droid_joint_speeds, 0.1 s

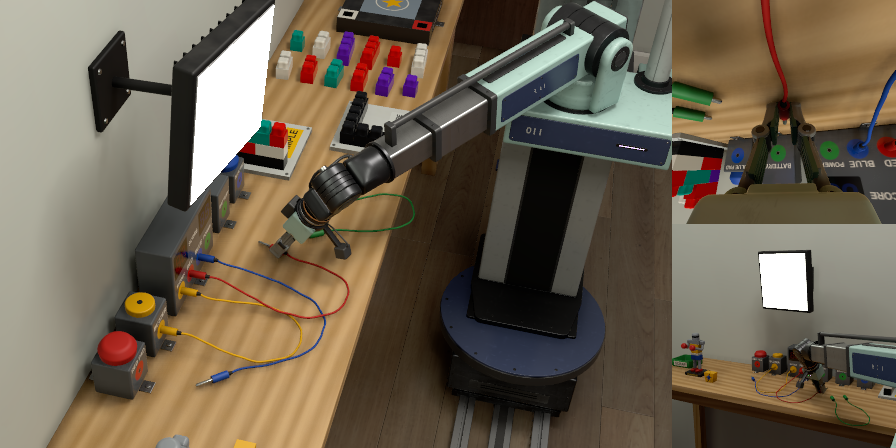R joints 38 82 115 85 -30 -72 74, 533 -515 799, -14 -50 -86, 96 -26 0, 13. Torso joints 598. Base. Camera 1978 -109 2120, -75 -15 -64, -24 97 4

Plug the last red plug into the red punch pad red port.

[-0.01, 0.15, -0.002, -0.002, 0.02, -0.13, -0.07, 1.00, 0.000, 0.000, 0.000, 0.00]
